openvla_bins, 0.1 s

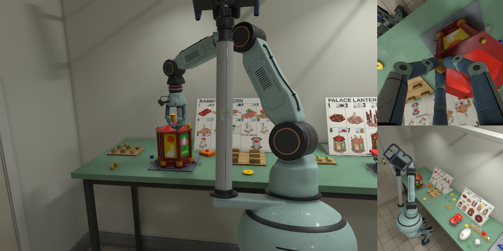R -49 2 1274, 4 98 21, -31 -19 93, 10, tips 0 -11 145, 11 7 145, -12 8 145. Base. Camera 1274, -4 -98 -21

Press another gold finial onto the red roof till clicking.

128 130 129 128 128 128 31 128 128 128 128 128 128 128 128 128 128 128 128
